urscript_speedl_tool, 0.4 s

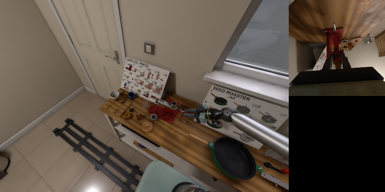R 279 613 384, -71 57 41, -50 0 -87, 27. Base. Head 29 49. Camera 1587, 0 76 66, 100 0 0

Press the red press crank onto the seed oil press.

speedl(in_tool([-0.028, 0.000, 0.040, 0.00, 0.00, 0.00]), a=5)
rq_move(255)
set_base([0.000, 0.000, 0.000])
set_head([0.00, 0.00])
